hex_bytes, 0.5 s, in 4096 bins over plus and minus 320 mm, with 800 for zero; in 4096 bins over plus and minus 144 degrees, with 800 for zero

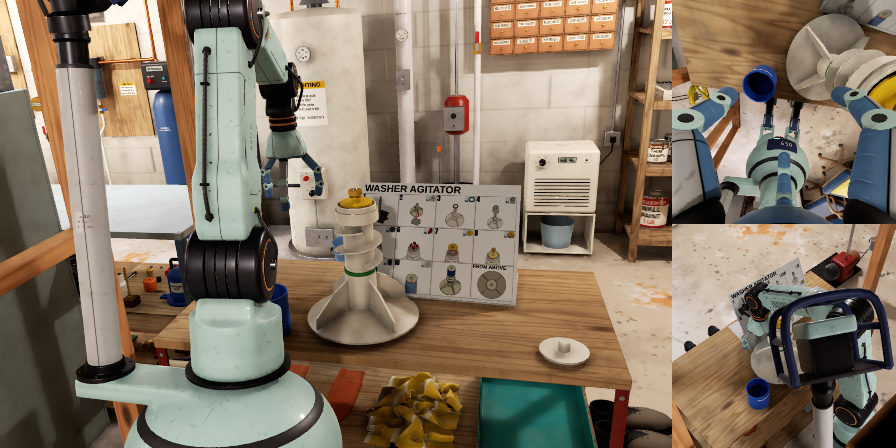R -128 361 1228, 0 100 -1, 82 -1 -58, 115, tips 0 -65 147, 57 33 147, -57 33 147. Base. Camera 1409, -2 33 94, 100 7 0

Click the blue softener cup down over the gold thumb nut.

6A1709AF87FF8068072C88007FA803800800800800800800800800800
